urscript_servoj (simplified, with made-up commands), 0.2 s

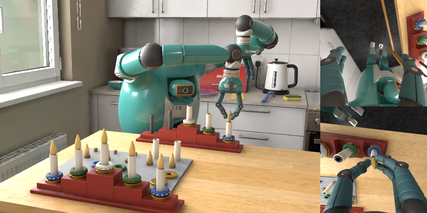R joints 106 44 -77 89 -77 90 -156, 480 -60 137, -1 0 -100, 73 68 -1, 8, tips 0 -14 146, 12 11 147, -12 11 147. L joints 111 69 -62 117 -62 101 -1, 350 155 251, 1 0 -100, 19 -98 0, 126, tips 0 75 145, 12 -74 147, -12 -74 147. Torso joints 475. Base. Camera 1485 -1167 467, -78 60 -20, 61 79 1
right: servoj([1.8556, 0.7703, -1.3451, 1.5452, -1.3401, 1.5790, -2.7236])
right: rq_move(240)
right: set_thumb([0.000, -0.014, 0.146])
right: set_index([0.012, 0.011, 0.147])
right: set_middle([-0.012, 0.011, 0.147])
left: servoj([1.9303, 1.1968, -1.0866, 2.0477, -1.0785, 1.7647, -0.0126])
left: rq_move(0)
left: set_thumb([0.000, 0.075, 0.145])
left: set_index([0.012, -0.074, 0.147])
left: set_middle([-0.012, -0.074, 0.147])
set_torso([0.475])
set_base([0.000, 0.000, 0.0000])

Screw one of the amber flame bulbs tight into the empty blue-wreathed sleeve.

right: servoj([1.8499, 0.7725, -1.3467, 1.5487, -1.3447, 1.5736, -2.7239])
right: rq_move(255)
right: set_thumb([0.000, -0.008, 0.144])
right: set_index([0.012, 0.007, 0.145])
right: set_middle([-0.012, 0.006, 0.145])
left: servoj([1.9302, 1.1960, -1.0870, 2.0461, -1.0791, 1.7650, -0.0136])
